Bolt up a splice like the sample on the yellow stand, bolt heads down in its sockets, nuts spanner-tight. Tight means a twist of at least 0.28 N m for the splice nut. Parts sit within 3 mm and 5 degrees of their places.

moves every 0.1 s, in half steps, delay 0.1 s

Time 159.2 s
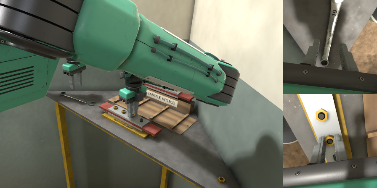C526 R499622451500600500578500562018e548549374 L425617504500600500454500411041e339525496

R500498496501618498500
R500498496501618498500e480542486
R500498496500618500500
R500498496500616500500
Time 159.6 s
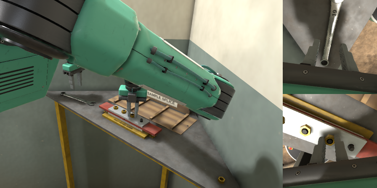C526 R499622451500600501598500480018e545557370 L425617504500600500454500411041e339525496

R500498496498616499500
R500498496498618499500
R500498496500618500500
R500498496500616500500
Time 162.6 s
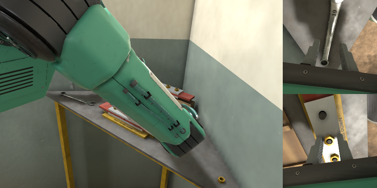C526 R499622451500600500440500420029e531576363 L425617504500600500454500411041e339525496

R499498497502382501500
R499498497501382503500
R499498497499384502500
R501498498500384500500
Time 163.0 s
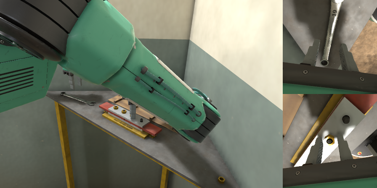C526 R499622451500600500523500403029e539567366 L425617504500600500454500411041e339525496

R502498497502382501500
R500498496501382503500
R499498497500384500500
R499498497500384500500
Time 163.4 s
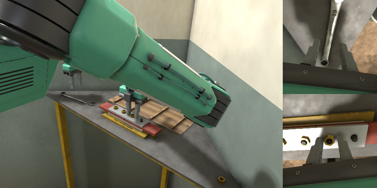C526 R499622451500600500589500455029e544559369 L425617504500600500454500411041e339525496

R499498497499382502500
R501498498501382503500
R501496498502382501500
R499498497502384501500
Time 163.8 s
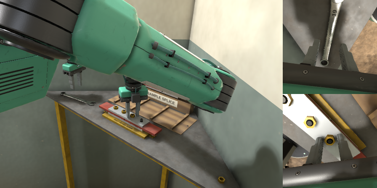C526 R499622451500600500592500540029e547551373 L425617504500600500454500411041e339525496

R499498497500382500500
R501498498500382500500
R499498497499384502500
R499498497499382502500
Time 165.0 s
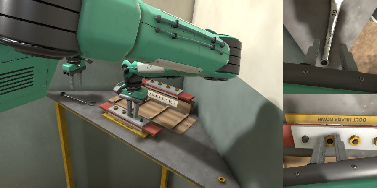C526 R499622451500600500411500546018e551535381 L425617504500600500454500411041e339525496

R499498497500552500500
R499498497500590500500
R500498496500608500500
R500498496500610500500
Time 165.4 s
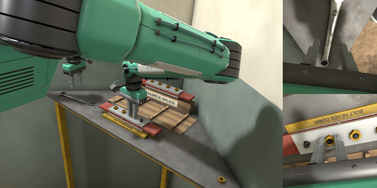C526 R499622451500600500433500574018e550537380 L425617504500600500454500411041e339525496

R500498496501612498500
R500498496501612498500
R502498497500612500500
R502498497500610500500
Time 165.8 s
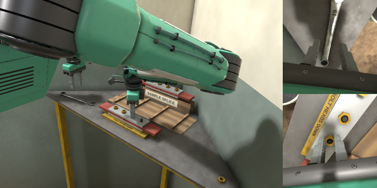C526 R499622451500600500510500600018e550543376 L425617504500600500454500411041e339525496

R500498496498612499500
R500498496498612499500
R500498496500610500500
R500498496500610500500
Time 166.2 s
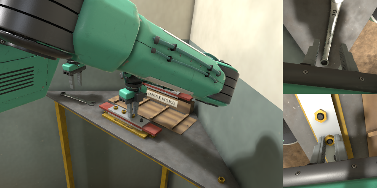C526 R499623451500600500573500568018e548549374 L425617504500600500454500411041e339525496

R500498496498612499500
R500498496498612499500
R500498496498610499500
R500498496500610500500
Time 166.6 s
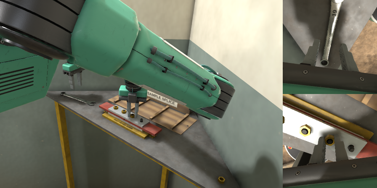C526 R499623451500600500598500482018e545556371 L425617504500600500454500411041e339525496

R500498496500612500500
R500498496498612499500
R500498496498612499500
R500498496498600499500
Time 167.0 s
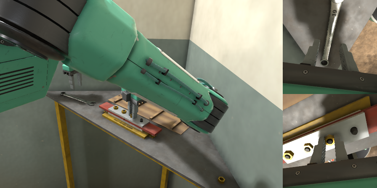C526 R499623451500600500553500415018e541564367 L425617504500600500454500411041e339525496

R500498496498560499500
R500496496500520500500
R500498496500504500500
hold
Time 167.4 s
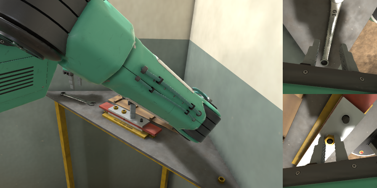C526 R499623451500600500508500400018e538568366 L425617504500600500454500411041e339525496

hold
R499498497500500500500
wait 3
R500498496500500500514
hold
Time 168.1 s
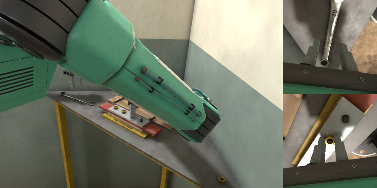C526 R499623451500600500507500400018e538568366 L425617504500600500454500411041e339525496

hold
hold
R501496498
R502478497500496500500
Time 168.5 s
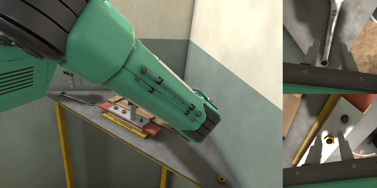C526 R499623450500600500507500400032e538568366 L425617504500600500454500411041e339525496

R507458492500492500504
R524446475500474500500
R544448456500452500500
R559470440500432500500
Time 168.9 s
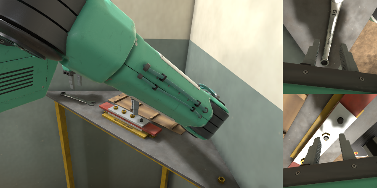C526 R502614447500600500521500402036e542565365 L425617504500600500454500411041e339525496

R568496431500420500500
R573510427499416502500
R575512428499416502500
R573512427500414500500
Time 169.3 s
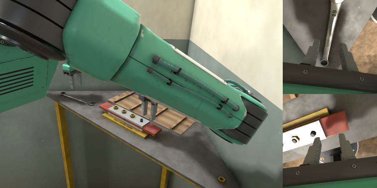C526 R517613433500600500572500431036e554556350 L425617504500600500454500411041e339525496

R573512427500414500500
R573510427500414500500
R573512427500414500500
R573512427499414502500
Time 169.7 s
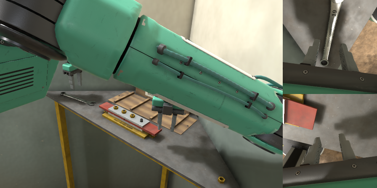C526 R533616417501600500599499487036e562547333 L425617504500600500454500411041e339525496

R573512427501414503500
R572512429502414501500
R572512429500414500500
R572510429500416500500
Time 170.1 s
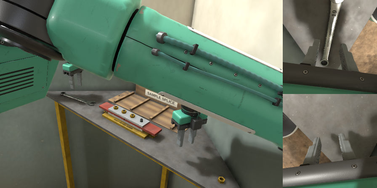C526 R547619404500600500591500542036e566538316 L425617504500600500454500411041e339525496

R572510429500414500500
R572512429500414500500
R571512431500416500500
R562510439500428500500
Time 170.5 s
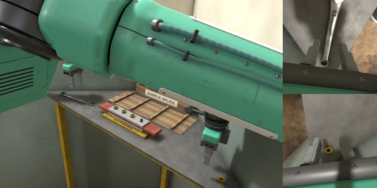C526 R562621388500600500548500588036e565530302 L425617504500600500454500411041e339525496

R547508451500442500500e498478476
R526504471500466500500
hold
R498498499500498500500
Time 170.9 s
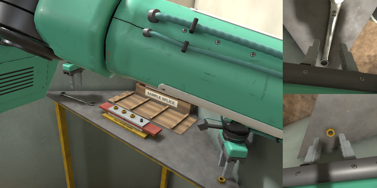C526 R573623378500600500508500600036e565526296 L425617504500600500454500411041e340525496

hold
hold
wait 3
R496498502
hold
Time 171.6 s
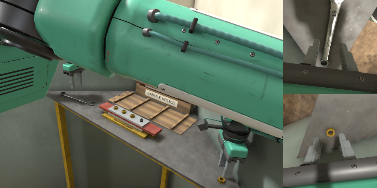C526 R573623378500600500507500600036e565526296 L425617504500600500454500411041e340525496

hold
hold
R499510497
R501522498
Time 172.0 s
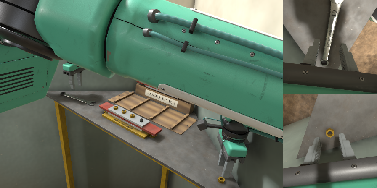C526 R572623379500600500507500600036e565526296 L425617504500600500454500411041e340525496

R501534498
R501538498
R501534498
R498524499
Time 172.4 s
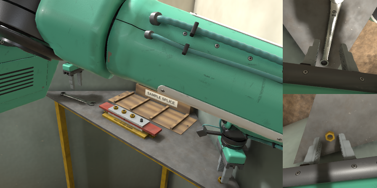C526 R573630378500600500507500600036e565529298 L425617504500600500454500411041e339525496

R498512499
hold
hold
R497498498500502500479
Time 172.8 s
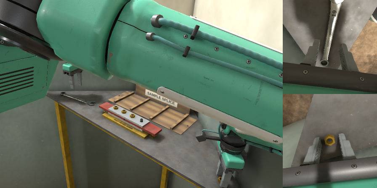C526 R573634378500600500507500600036e565530299 L425617504500600500454500411041e339525496

hold
R498498499
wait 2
R498498499501498498496
hold
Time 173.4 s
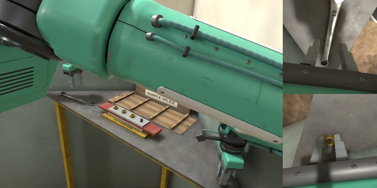C526 R573634378500600500508500600018e565530299 L425617504500600500454500411041e339525496

R498498499500500500500
hold
hold
R492476505500498500500
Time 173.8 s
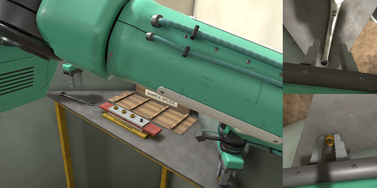C526 R573634378500600500508500600018e565530299 L425617504500600500454500411041e339525496

R482458515500492500500
R457460537500482500500
R434472561500474500500
R423482575500470500500
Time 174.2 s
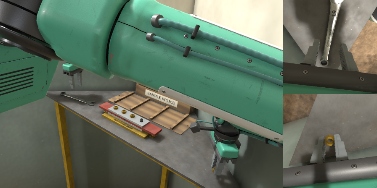C526 R569628382500600500501500600018e565529300 L425617504500600500454500411041e339525496

R422486577500468500500e508520572
R421486574500466500500
R420486573500466500500
R420486573500468500500
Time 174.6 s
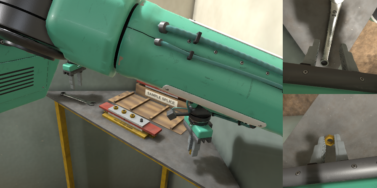C526 R553625399500600500477500597018e567534314 L425617504500600500454500411041e340525496

R422486573500468500500
R421486574500468500500
R421486574502468501500
R421488574502468501500
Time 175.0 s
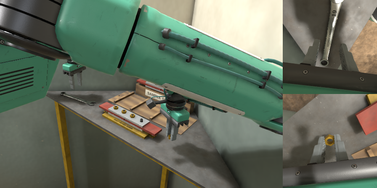C526 R534622418500600500452501588018e566539332 L425617504500600500454500411041e339525496

R421488574500468500500
R422486573500468500500
R423486571502468501500
R435488559502472501500
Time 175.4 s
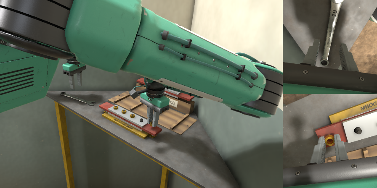C526 R517619434500600500432500574018e561542353 L425617504500600500454500411041e339525496

R449490547500478500500
R472494523
hold
R500498496502500501500
